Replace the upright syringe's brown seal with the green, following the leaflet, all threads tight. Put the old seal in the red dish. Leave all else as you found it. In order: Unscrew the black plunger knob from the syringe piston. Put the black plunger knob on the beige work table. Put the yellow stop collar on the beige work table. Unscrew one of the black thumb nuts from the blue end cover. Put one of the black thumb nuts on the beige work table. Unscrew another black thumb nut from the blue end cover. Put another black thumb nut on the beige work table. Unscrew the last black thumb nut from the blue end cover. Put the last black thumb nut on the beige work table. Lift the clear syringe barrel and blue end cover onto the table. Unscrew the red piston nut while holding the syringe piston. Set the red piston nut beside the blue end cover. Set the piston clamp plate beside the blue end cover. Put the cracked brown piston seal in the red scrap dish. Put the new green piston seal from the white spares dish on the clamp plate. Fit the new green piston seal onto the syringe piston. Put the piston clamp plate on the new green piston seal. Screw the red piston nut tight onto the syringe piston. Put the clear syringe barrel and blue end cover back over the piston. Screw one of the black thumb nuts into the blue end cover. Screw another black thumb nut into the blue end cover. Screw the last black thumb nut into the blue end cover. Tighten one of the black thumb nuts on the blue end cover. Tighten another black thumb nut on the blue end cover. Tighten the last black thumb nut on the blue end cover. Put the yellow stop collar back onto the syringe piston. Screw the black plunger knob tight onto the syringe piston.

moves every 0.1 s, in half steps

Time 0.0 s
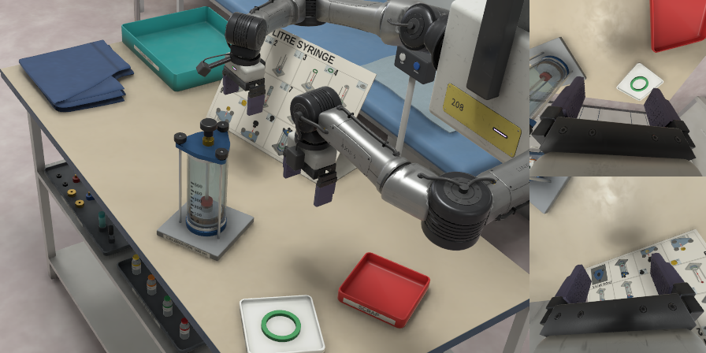C536 R502748660500600500445500583094e541716731 L536742571500600500555500417094e592704512

hold
R500498500 L500498500
R500490500e500490500 L500490500e500490500
R500478500e500478500 L500478500e500478500
R498468500e500466500 L500468500e500468500
R498460500e500460500 L500462500e500460500
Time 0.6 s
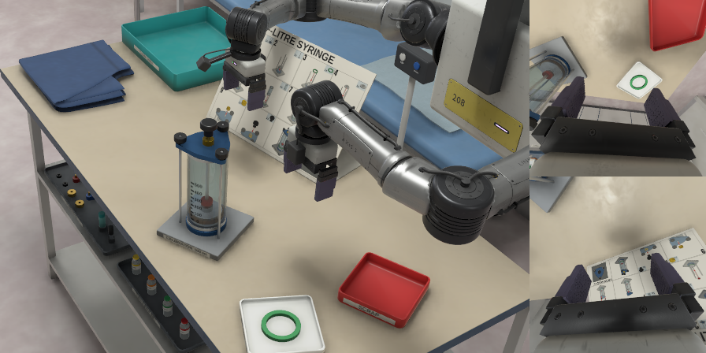C536 R502745660500600500445500583094e541712731 L536738571500600500555500417094e592700512

R500452500e500456500 L500452500e500454500
R500444500e498454500 L500444500e500450500
R500452500e498458500 L500452500e500456500
R500462500e500464500 L500462500e500464500
R502464500e500464500 L500464500e500462500
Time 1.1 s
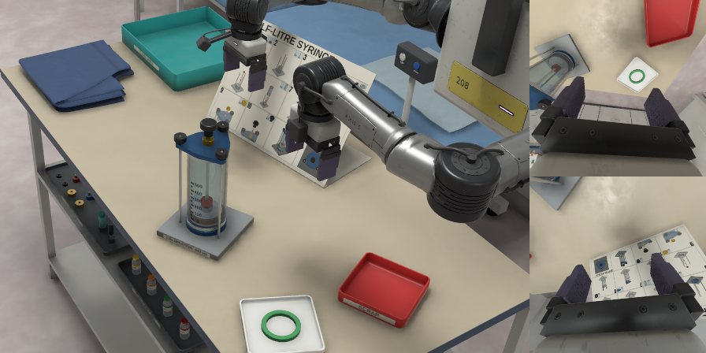C536 R502732660500600500445500583094e540701731 L536725571500600500555500417094e592689512

R500462500e500462500 L500462500e500462500
R500462500e500462500 L498462500e500462500
R500464500e500462500 L500462500e500462500
R500466500e500464500 L500466500e500464500
R500464500e500464500 L500464500e500466500
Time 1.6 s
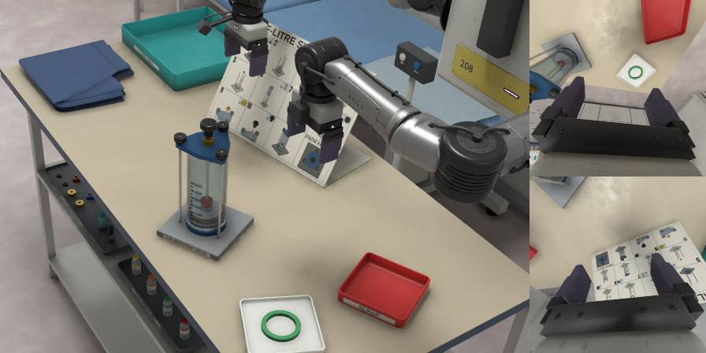C536 R502722660500600500445500583094e540691731 L536715571500600500555500417094e592679512

R500462500e500464500 L500464500e500464500
R500466500e500464500 L500464500e500464500
R500466500e500466500 L500464500e500464500
R500468500e500466500 L500466500e500468500
R500464500e500466500 L500466500e500466500
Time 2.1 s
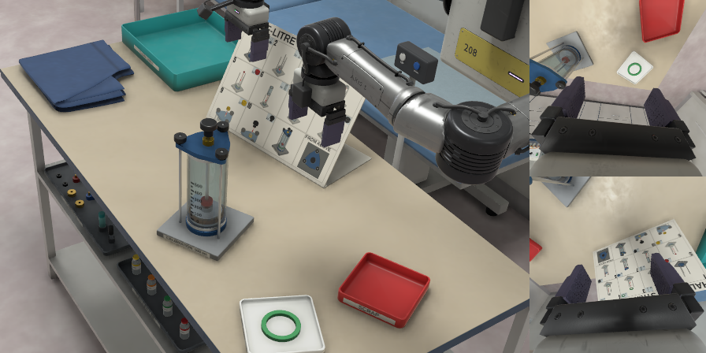C536 R502713660500600500445500583094e540682731 L536706571500600500555500417094e592670512

R500464500e500464500 L500466500e500466500
R500464500e500464500 L500464500e500464500
R500466500e500464500 L500466500e500464500
R500466500e500466500 L500466500e500466500
R500468500e500466500 L500468500e500468500
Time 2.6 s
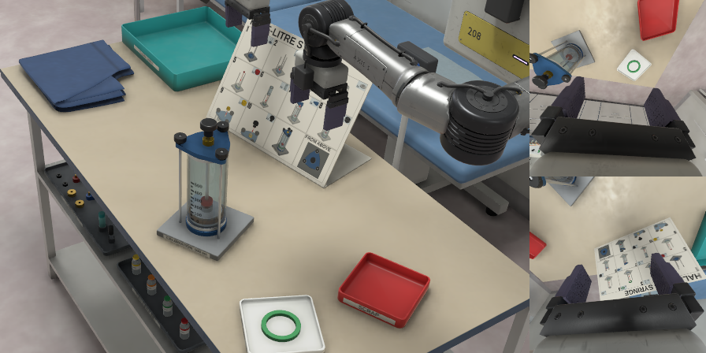C536 R502704660500600500445500583094e540672731 L536698571500600500555500417094e592660512

R500468500e500466500 L500468500e500466500
R500466500e500466500 L500466500e500464500
R500464500e500466500 L500464500e500466500
R500466500e500466500 L500466500e500466500
R500468500e500466500 L500468500e500468500
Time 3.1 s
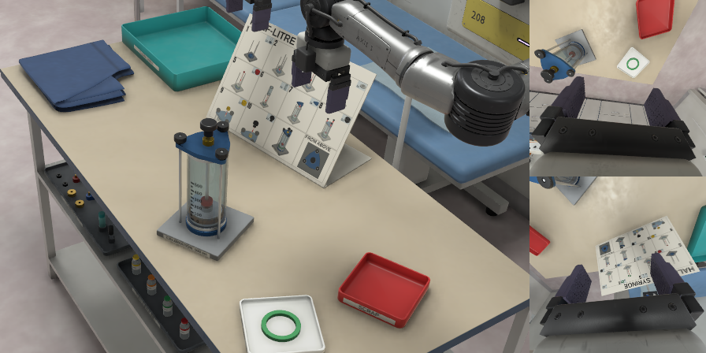C536 R502694660500600500445500583094e540664731 L536688571500600500555500417094e592652512

R500472500e502468500 L500472500e500470500
R500482500e502472500 L500482500e502476500
R500492500 L500492500
hold
hold
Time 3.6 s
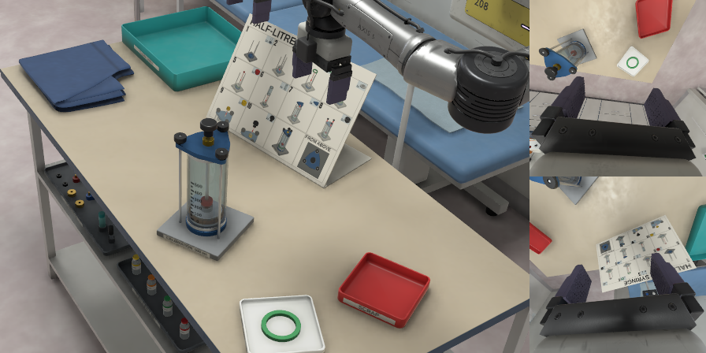C536 R502691660500600500445500583094e541658731 L536684571500600500555500417094e592647512

R500498500
hold
hold
B500494502
B500483504
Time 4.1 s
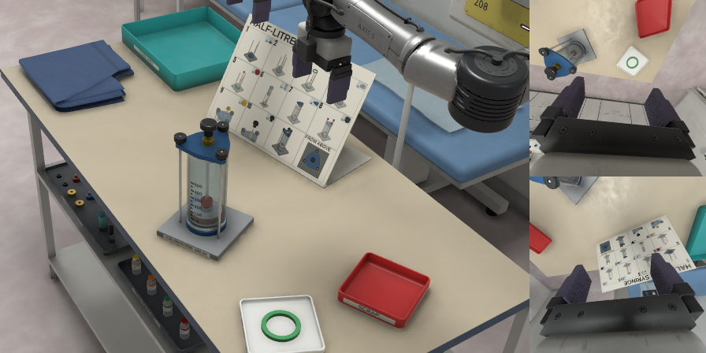C536 R502691661500600500444500583094e540658732 L536684572500600500555500417094e592647513

B500470507
B500458510
B500448513
B499441515
B498436516
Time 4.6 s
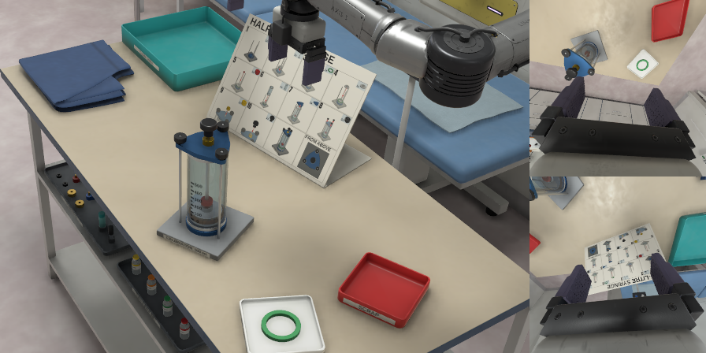C536 R486690676500600500441500581094e523658746 L524684589500600500559500419094e583647530

B497433516
B497433516
B496435516
B496440515
B496447513
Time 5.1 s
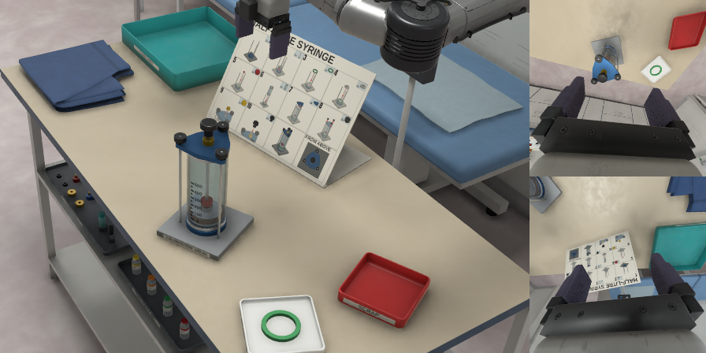C536 R465690696500600500436500577094e498658768 L508684611500600500563500423094e571647556

B496457511
B496467508
B497479505
hold
hold
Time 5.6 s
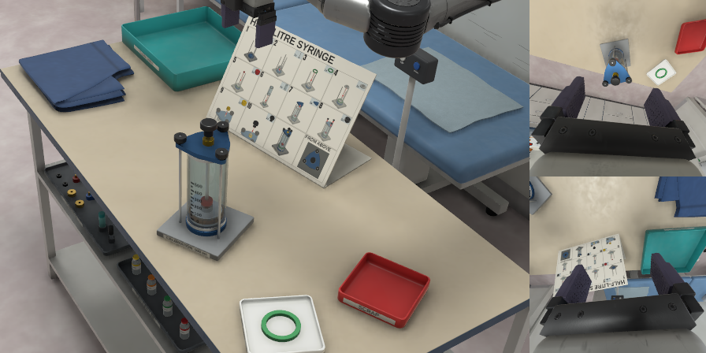C536 R458690703500600500435500576094e487658778 L502684619500600500565500424094e565647568

hold
R507506474500490500462 L509516488490522510460 B500499500
R514512445500478500500e476540455 L519532475479546521460
R522522415500468500500e463538434 L528544461471560527460
R524524403500462500500e457526420 L530544459469566529500
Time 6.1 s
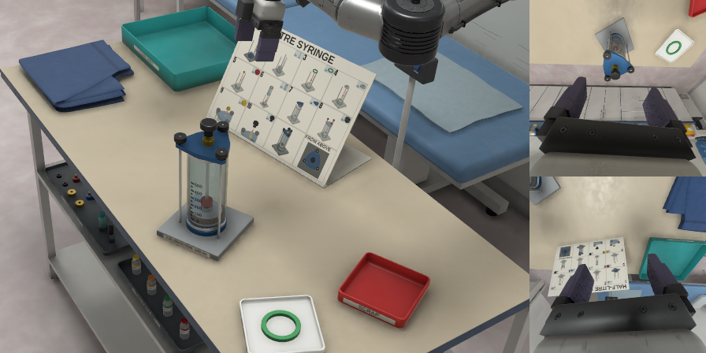C536 R461694691500600500423500564080e483664770 L507691613483598487537494407084e571647562

R527526393500458500500e456526412 L530546459469568529460
R527524393500456500500e460522408 L530546461467568531460
R527524393500456500500e466524403 L532550461463566530460
R527526393498458500500e472518403 L536552458459562530464
R527526393498458500500e476512401 L538554454453558528500
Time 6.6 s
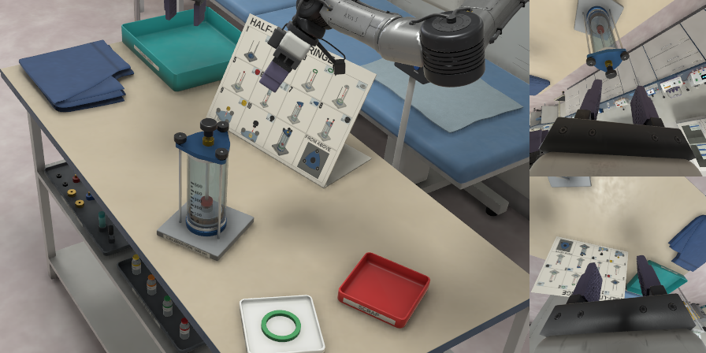C536 R468700665500600500406500533056e473671745 L514702604450584478489468406047e587650550

R527526393500458500500e482516399 L542558450447552528500
R527524393500458500500 L546562446441542527500
R527524393500458500500 L550564442435530527500
R527526393498458500500 L549564440429516529500
R527526393498458500500 L551562440427502531500e538580506
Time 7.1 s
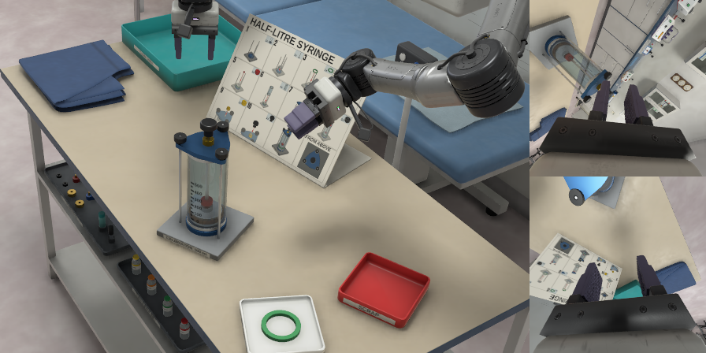C536 R476707634500600500400500491056e472675717 L528720588423547457476416451026e601660545

R528526395500458500500 L551558440427490531500e553608518
R528524395500458500500 L552556444429486531500e569624527
R528526395498458500500 L546548454439486527500e567608529
R526524397498460500500 L537532466455488520500e553576526
R520520413498466500500 L517516481476492511500e531542517
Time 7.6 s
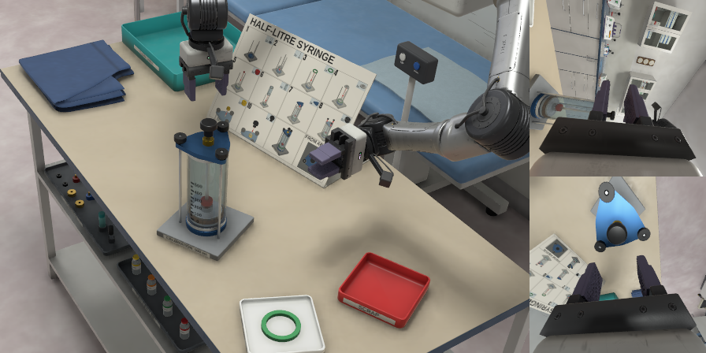C536 R484713607500600500411500455056e477676690 L540732576423502436499400499026e616686551

R515514437498476500500
R507508468500486500500
L500498500500500500500
R498500500
L500500500
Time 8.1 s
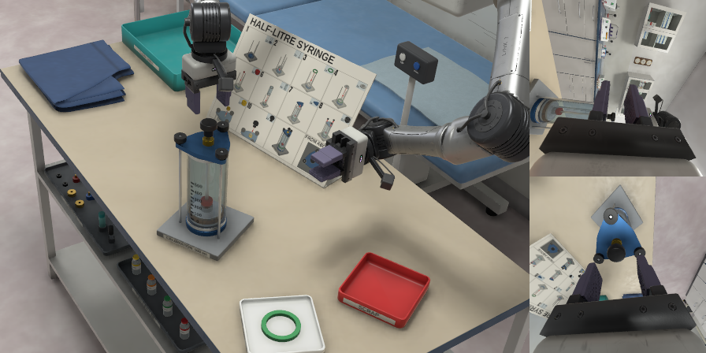C536 R485715601500600500415501447056e480675682 L540732576423500436500400500026e618687552

hold
R500500500
R502506502
R502516506
R502532506
R500548504
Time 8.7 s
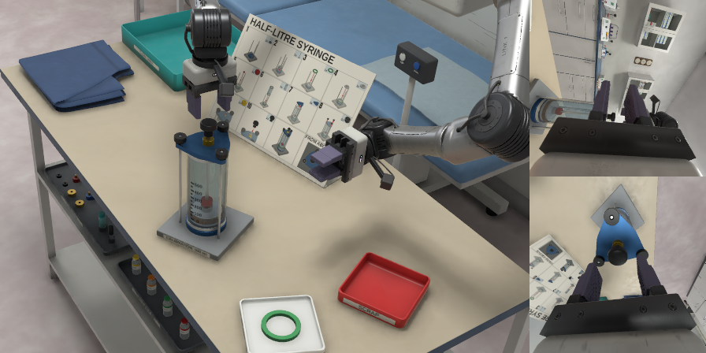C536 R486719602500600500415500447056e480677683 L540732576423500436500400500026e618687552

R500556500
R502556500
R500540500
R500518500
hold
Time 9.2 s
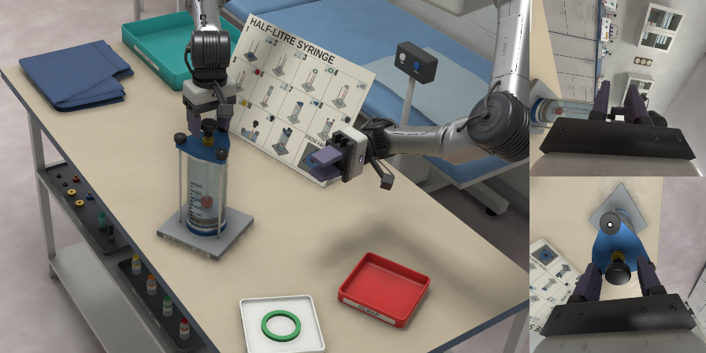C536 R486729602501600500415501447056e483682683 L540732576423500436500400500026e618687552

hold
R500500500500500500466
hold
hold
hold
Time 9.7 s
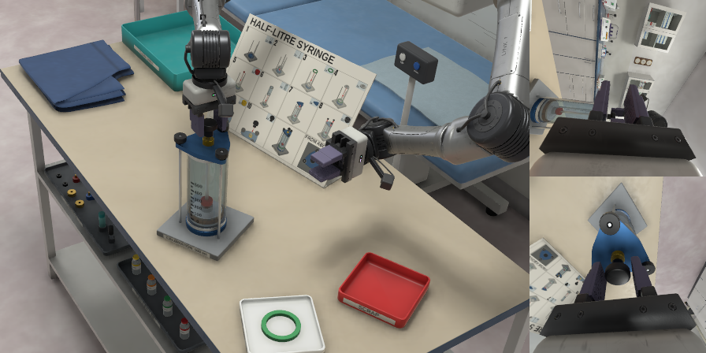C536 R486729602501600500415500447041e483682683 L540732576423500436500400500026e618687552

hold
hold
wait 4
R500506500
R500512500
R500518500
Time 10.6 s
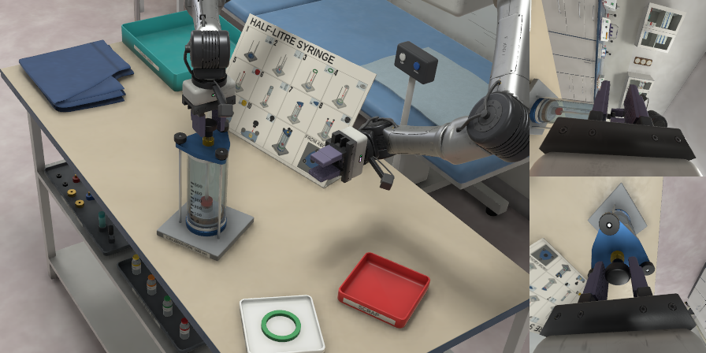C536 R485729601501600500415501447034e483682683 L540732576423500436500400500026e618687552

R502524502498494502500
R502526502498456502500
R502526502500414500500
R502526502500390500500
R502526502500384502500
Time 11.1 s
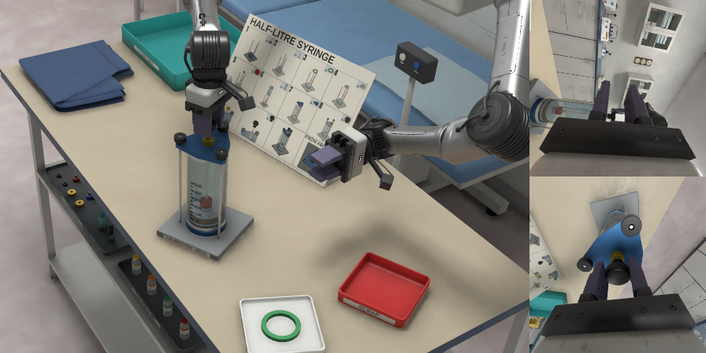C536 R485729601501600500460500408034e482679683 L539732576423500436500400500026e618687552

R500526502500386502500
R500524502500394500500e492482500
R500514502500432500500e494486500
R502502502498472500510
R502500502498494500504
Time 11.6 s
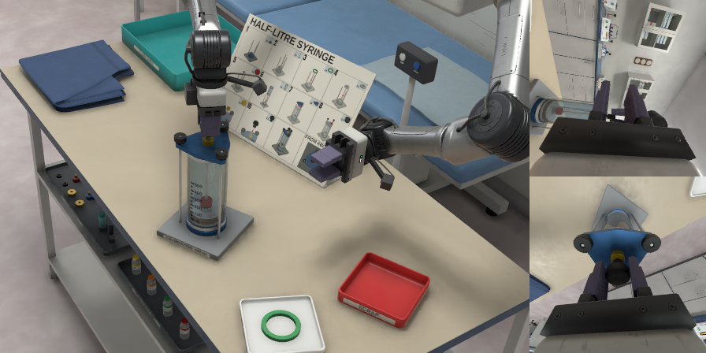C536 R486729602500600500520500402034e480675683 L540732576423500436500400500026e618687552

hold
R500500500500500500500
R502500502
R518500509
R535500515
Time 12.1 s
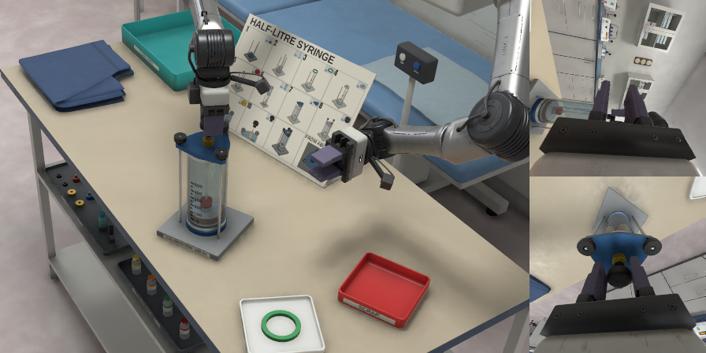C536 R488729603500600500520500402038e479675684 L540732576423500436500400500026e618687552

R530500503
R509502484
R465500475
R429500479
R438500493
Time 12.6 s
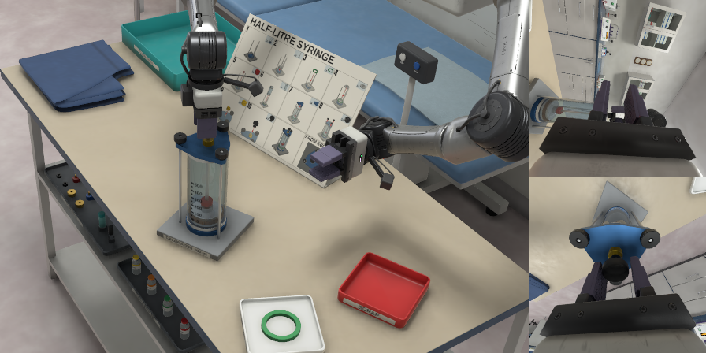C536 R482729600500600501520501402039e480675681 L540732576423500436500400500026e617687552

R476498511
R535500523
R571500521
R562502505
R523502487
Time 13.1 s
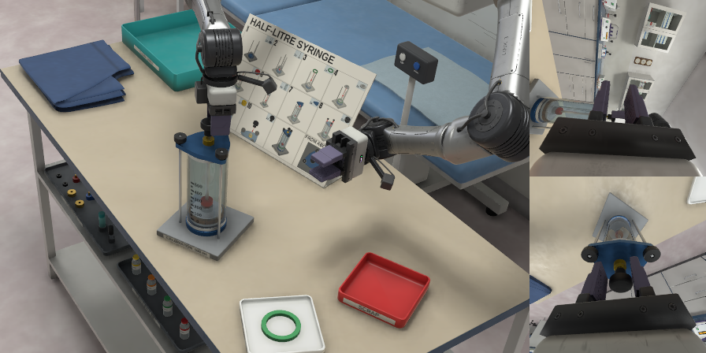C536 R491729603500600500520500402038e480676684 L540732576423500436500400500026e618687552

R465500475
R427498479
R438498493
R476498511
R533500523
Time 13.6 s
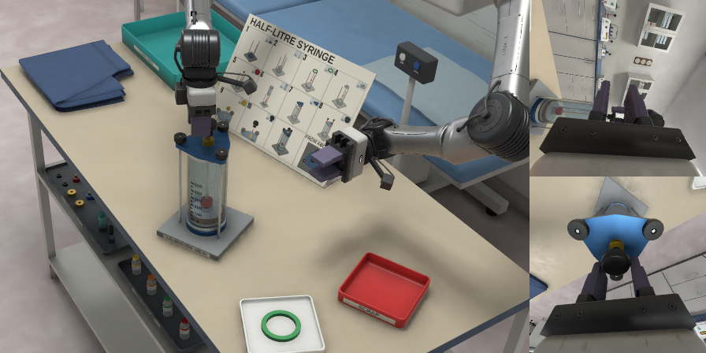C536 R481729601500600500520500402038e480675683 L540732576423500436500400500026e618687552

R571502521e497508516
R564502503
R523502487
R465500477
R427498479
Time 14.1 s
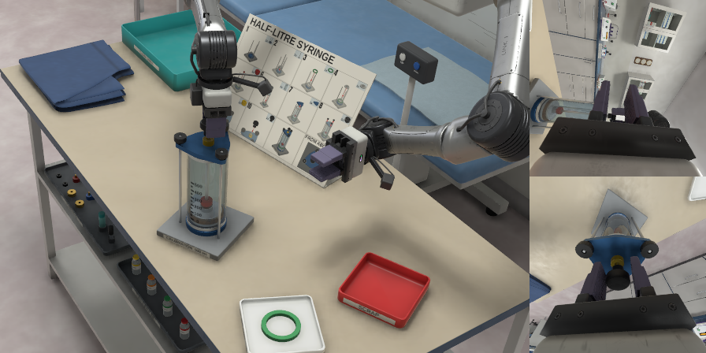C536 R486729601500600501520501402039e480675682 L540733576423500436500400500026e617687552

R438498493
R476498511
R533498523
R571500521
R562500503
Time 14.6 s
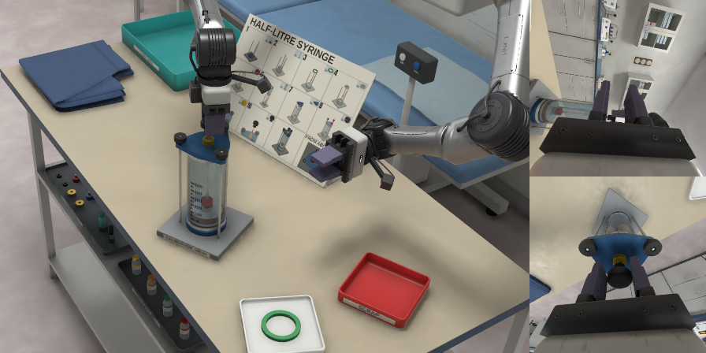C536 R488729603500600499520499402038e479676684 L540732576423500436500400500026e618687552

R523502487
R465500475
R427498479
R438498495
R478498511
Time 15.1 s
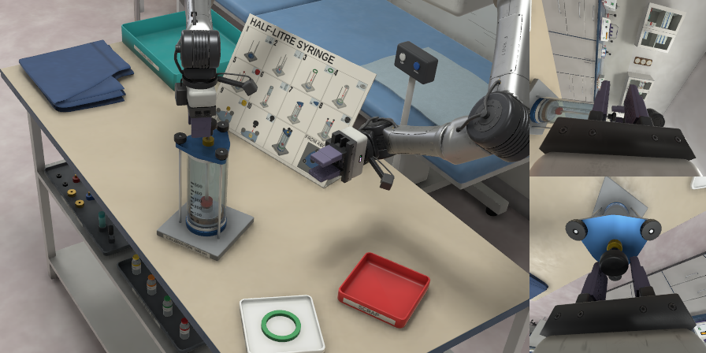C536 R480729601500600500520500402038e480674682 L540732576423500436500400500026e618687552

R535500523
R571502521
R562502503
R523502487
R465500475
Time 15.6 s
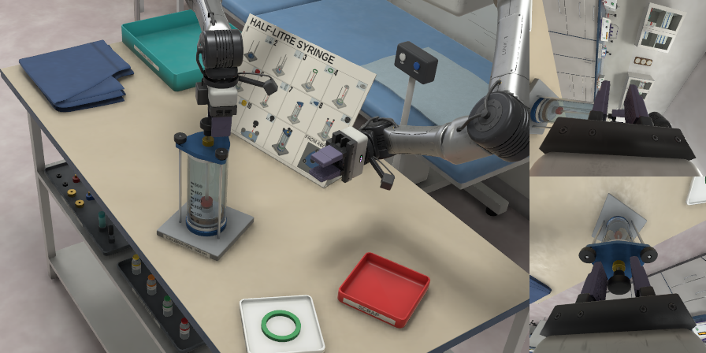C536 R490729602500600500520500402040e480676683 L540732576423500436500400500026e618687552

R425498479
R438498493
R478498511e489490516
R535500523
R571500521
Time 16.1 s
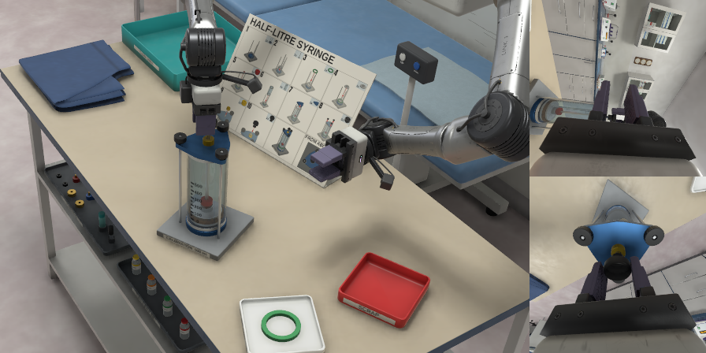C536 R485729603500600499520499402038e479674684 L540732576423500436500400500026e618687552

R562500503
R523502487
R483500485
R464500496
R470500499
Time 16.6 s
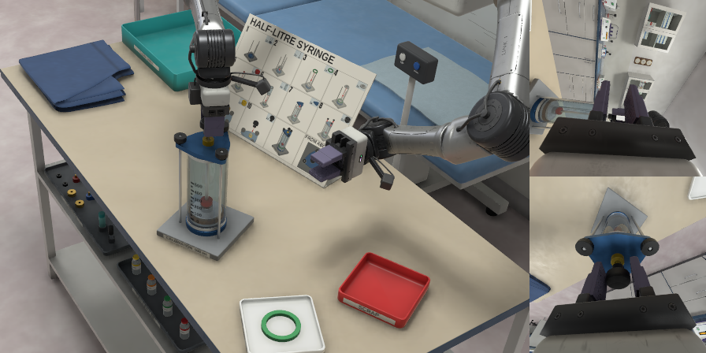C536 R486729602500600500520500402038e480675683 L540732576423500436500400500026e617687552

R486500501
hold
hold
R518498511
R537498516
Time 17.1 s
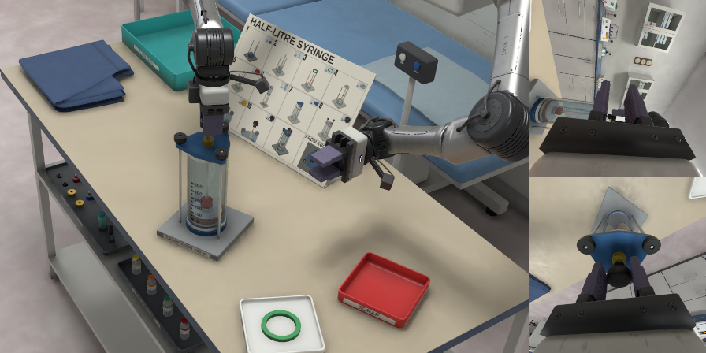C536 R488729603500600500520500402038e479675684 L540732576423500436500400500026e618687552

R532502505
R509502484
R463500474
R429498479
R440498495
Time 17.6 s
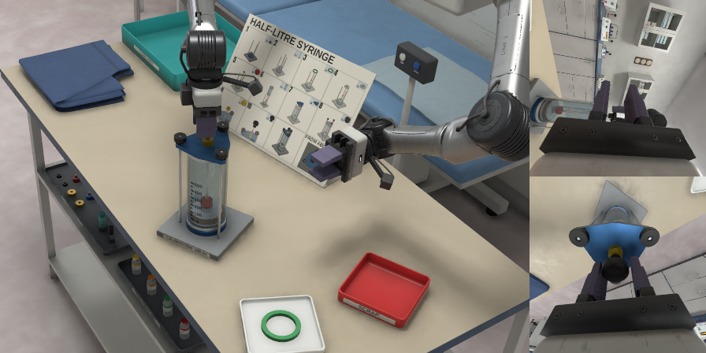C536 R482729600500600500520500402038e480674681 L540732576423500436500400500026e617687552

R479498513
R535502525
R571502521
R562502503
R525502487
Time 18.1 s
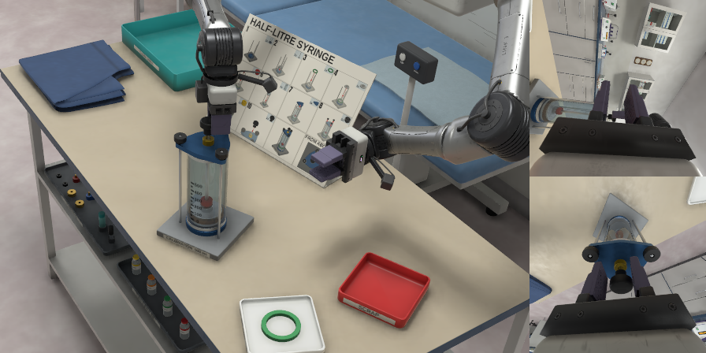C536 R491729603500600500520500402038e480676684 L540732576423500436500400500026e618687552

R483500485
R462498496
R468500499
hold
hold
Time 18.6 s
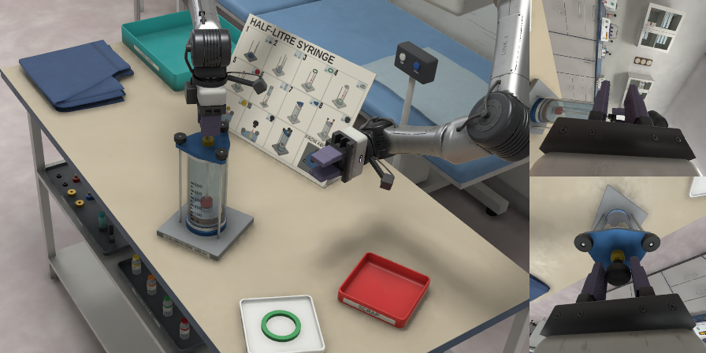C536 R486729602500600500520500402038e480675683 L540732576423500436500400500026e618687552

R500500500500500500484
hold
hold
hold
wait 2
R500500500500492500500
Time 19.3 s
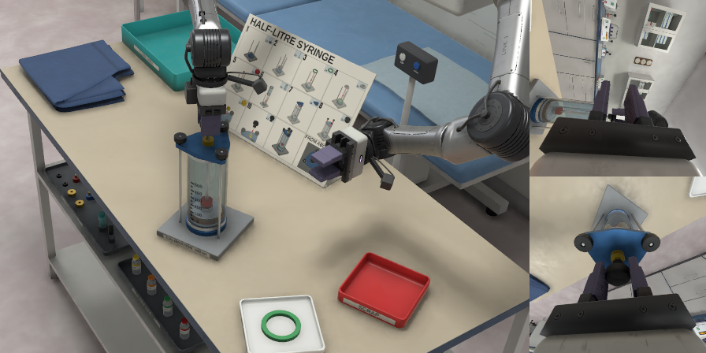C536 R486729602500600500520500402034e480675683 L540732576423500436500400500026e618687552

R500500500500456500500
R500496500500422500500e492482498
R500480500500438500500
R500462500
R500452500500496500500
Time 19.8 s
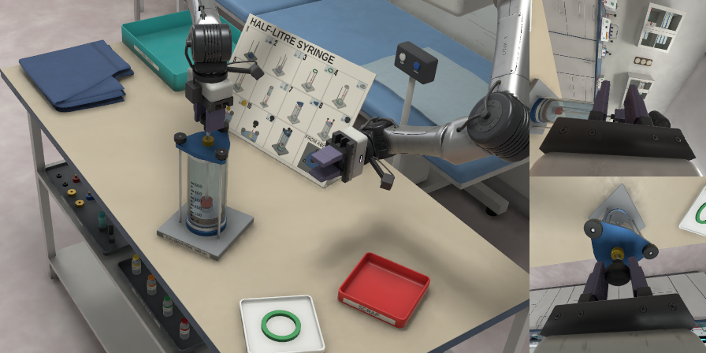C536 R486726602500600500557500418034e478671683 L540732576423500436500400500026e618687552

R500456500
R500474500
R500490500
hold
hold
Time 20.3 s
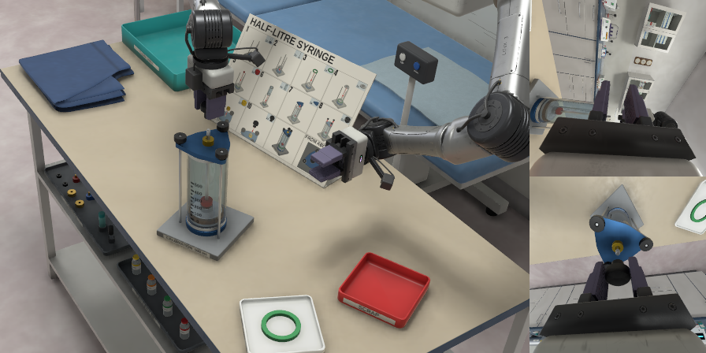C536 R486719602500600500557500418034e477669683 L540732576423500436500400500026e618687552

R513500519500532500500
R528502541500564500500
R541502558500586500500
R545502564500598500500e492526552
R545504566500602500500e494526554
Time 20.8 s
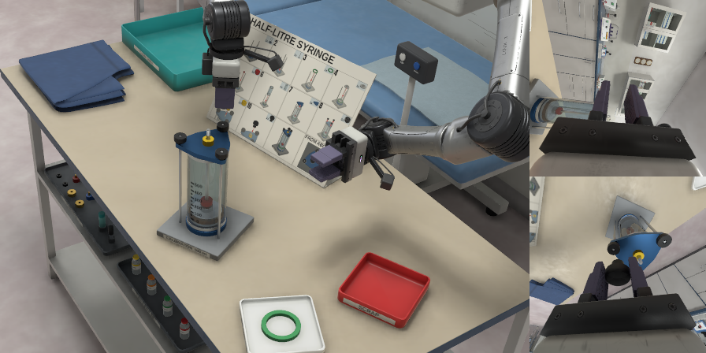C536 R494719614499600499494499400034e475673693 L540732576423500436500400500026e618687552

R545510566500604498500
R545524564500602498500
R545540560502596498500
R538560552502580500500
R528576539500562500500
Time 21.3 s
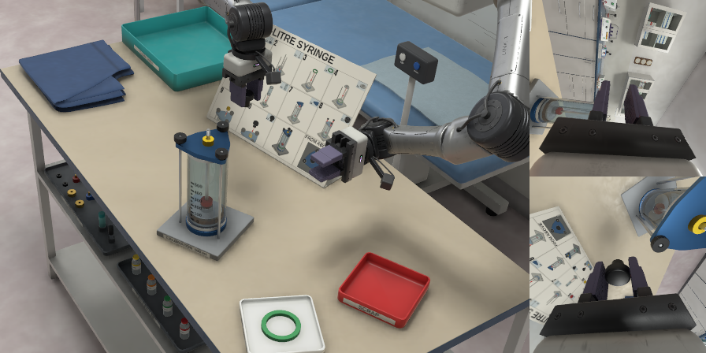C536 R504727628500600500426500432034e477685706 L540732576423500436500400500026e618687552

R515592523500538500500
R507602512500518500500
R502608504500506500500
R502608502
R500606500
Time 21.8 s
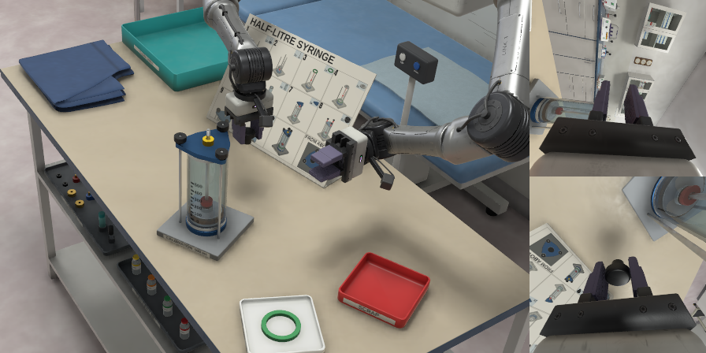C536 R506754632500600500415500447034e485697710 L540732576423500436500400500026e618687552

R500606498
R500606500
R500606500
R500602500e531528481
R500592498
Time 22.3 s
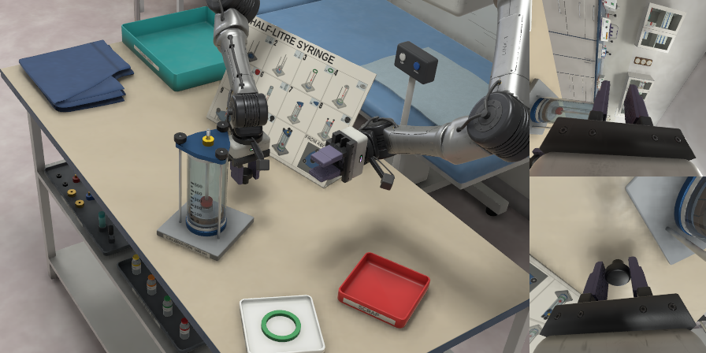C536 R506784632500600500415500447034e493706707 L540732576423500436500400500026e618687552

R500574500
R500558500500500500522
R500532500
hold
hold
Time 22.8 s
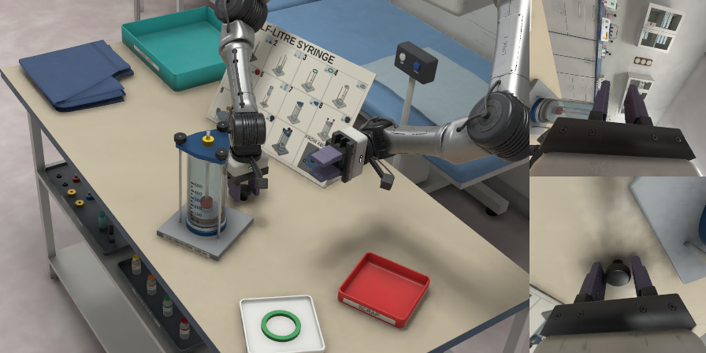C536 R506794632500600500415500447046e498709704 L540732576423500436500400500026e618687552

R500500500
hold
hold
hold
R500472500
R500442500500500500488
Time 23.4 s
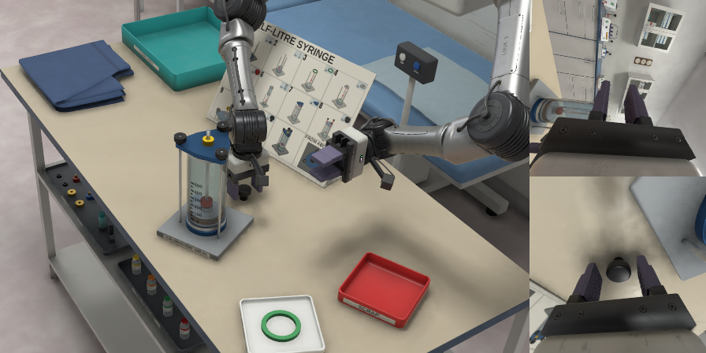C536 R506790632500600500415500447056e498709704 L540732576423500436500400500026e618687552

R498416500
R498404500
R500392498
R500388500500500500500
R500384500e460458510
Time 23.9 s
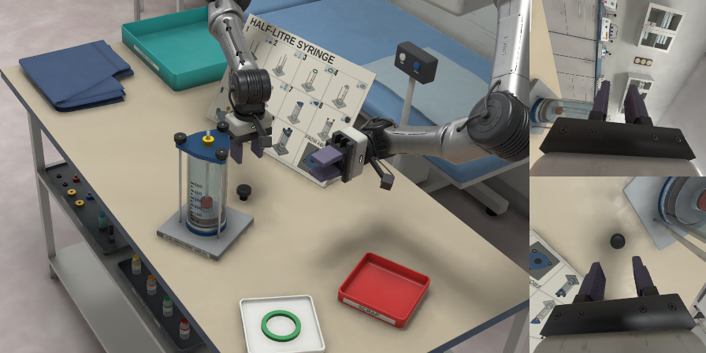C536 R506767632500600500415500447044e489701710 L540732576423500436500400500026e618687552

R500382500
R498382498
R496384494
R485390479
R472400461
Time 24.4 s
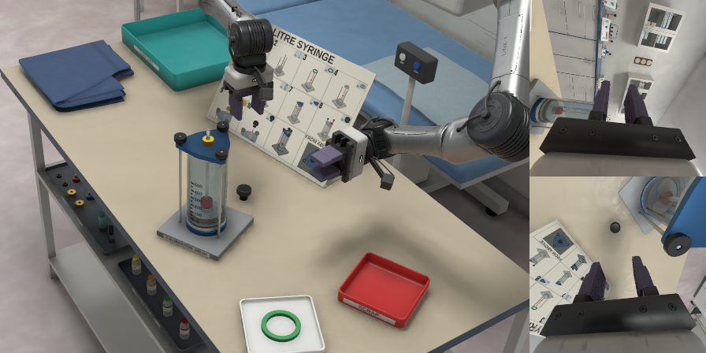C536 R504734629500600500415499447044e480690708 L540732576423500436500400500026e618687552

R457424438
R445450420
R438476409
R436492409
R447500422
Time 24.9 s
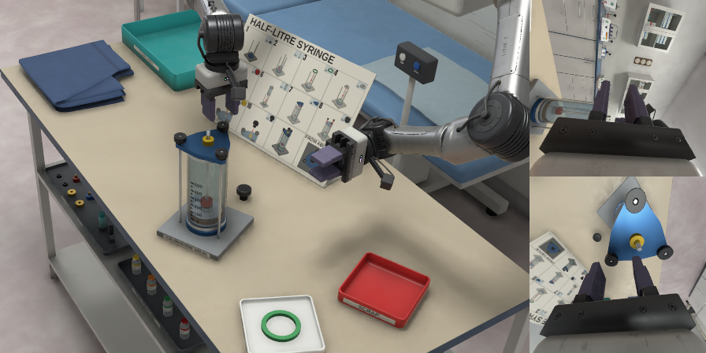C536 R490725608500600500415500447044e480682691 L540732576423500436500400500026e618687552

R459502442
R479502469
R492502490
R498502500
hold
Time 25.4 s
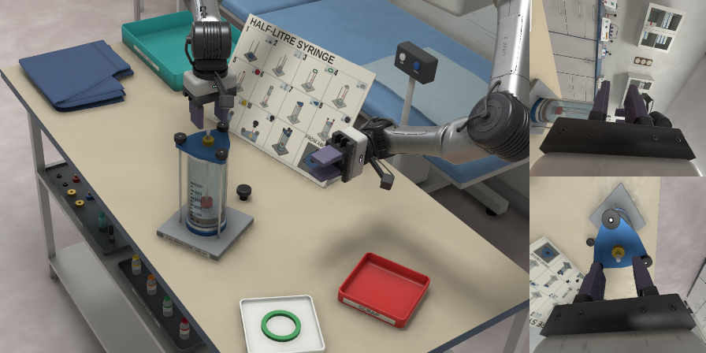C536 R486725602500600500415500447044e482680684 L540732576423500436500400500026e618687552

R500502500
R500512500
R500524498
R500538498
R500546498
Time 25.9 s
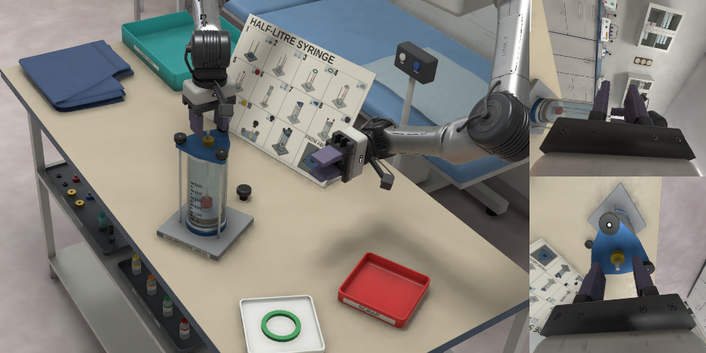C536 R485731602500600500415500447044e483682683 L540732576423500436500400500026e618687552

R500548500
R500542500
R500524500
R500508500
hold
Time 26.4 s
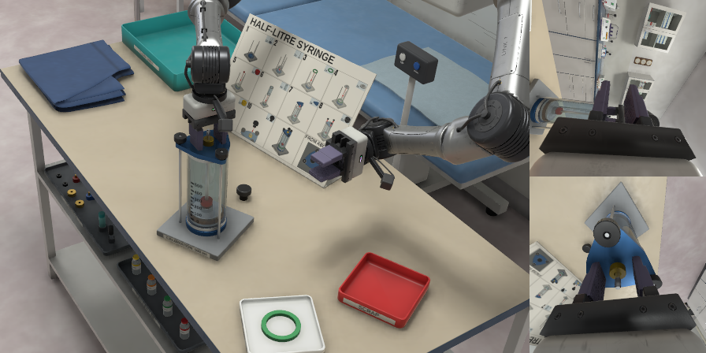C536 R485738602500600500415500447044e485685683 L540732576423500436500400500026e618687552

R500500500500502500467
hold
R500500500500500500500
hold
hold
